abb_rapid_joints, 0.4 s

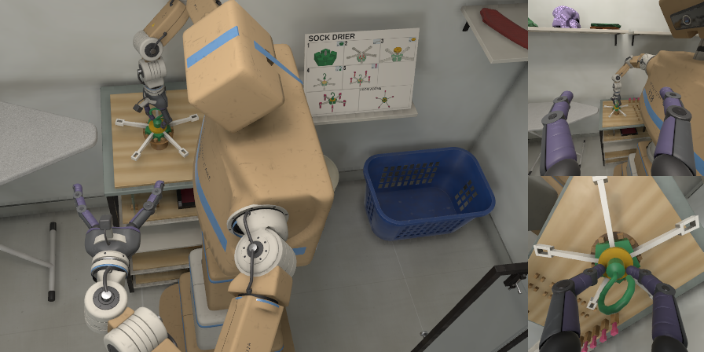R joints 11 82 -54 108 -50 -20 155, 186 -485 130, 0 0 -100, 65 -76 0, 31, tips 0 -24 146, 0 23 146. L joints 61 67 -33 127 -28 45 -168, 276 127 671, -12 -99 -7, -99 12 6, 126, tips 0 75 146, 0 -74 147. Torso joints 727. Base. Camera 203 727 1567, -18 -54 -82, -98 19 9
T_ROB_R: MoveAbsJ [11.1,82.0,-54.4,108.4,-50.4,-20.2,155.3], vmax, fine, tool0;
T_ROB_R: g_MoveTo 30.5;
T_ROB_R: Set_thumb [0.0,-24.2,146.1];
T_ROB_R: Set_index [0.0,22.9,146.2];
T_ROB_L: MoveAbsJ [61.5,67.0,-33.0,127.0,-28.0,44.8,-168.5], vmax, fine, tool0;
T_ROB_L: g_MoveTo 126.1;
T_ROB_L: Set_thumb [0.0,74.6,146.0];
T_ROB_L: Set_index [0.0,-74.1,146.5];
Set_torso [726.6];
Set_base [0.0,0.0,0.0];

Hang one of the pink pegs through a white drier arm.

T_ROB_R: MoveAbsJ [11.2,82.8,-54.2,109.2,-50.7,-19.9,155.8], vmax, fine, tool0;
T_ROB_R: g_MoveTo 43.0;
T_ROB_R: Set_thumb [0.0,-30.2,146.1];
T_ROB_R: Set_index [0.0,29.8,146.1];
T_ROB_L: MoveAbsJ [61.4,67.1,-32.9,127.2,-27.9,44.8,-168.4], vmax, fine, tool0;
